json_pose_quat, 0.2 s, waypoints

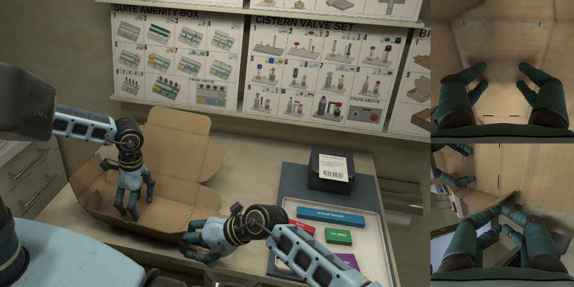R 391 -115 43, 14 73 -66, -1 -67 -74, 0, tips 19 -8 130, 19 5 130, -19 5 131, -19 -8 131. L 508 71 17, 0 0 -100, 99 -11 0, 51, tips 19 34 131, 19 -33 131, -19 -34 131, -19 34 131. Base. Camera -146 -289 690, 82 18 -55, 24 -97 2
{"right": {"position": [0.391, -0.115, 0.043], "rotation": [0.405, -0.912, 0.032, -0.060], "gripper": 0.000, "thumb": [0.019, -0.008, 0.130], "index": [0.019, 0.005, 0.130], "middle": [-0.019, 0.005, 0.131], "ring": [-0.019, -0.008, 0.131]}, "left": {"position": [0.508, 0.071, 0.017], "rotation": [0.000, -0.745, -0.667, 0.001], "gripper": 0.051, "thumb": [0.019, 0.034, 0.131], "index": [0.019, -0.033, 0.131], "middle": [-0.019, -0.034, 0.131], "ring": [-0.019, 0.034, 0.131]}, "base": [0.000, 0.000, 0.000]}

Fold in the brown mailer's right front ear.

{"right": {"position": [0.428, -0.091, 0.051], "rotation": [0.404, -0.912, 0.033, -0.061], "thumb": [0.019, -0.006, 0.129], "index": [0.019, 0.001, 0.128], "middle": [-0.019, 0.001, 0.128], "ring": [-0.019, -0.004, 0.129]}, "left": {"position": [0.509, 0.071, 0.008], "rotation": [-0.001, -0.745, -0.667, -0.001], "gripper": 0.055, "thumb": [0.019, 0.036, 0.131], "index": [0.019, -0.035, 0.131], "ring": [-0.019, 0.036, 0.131]}}
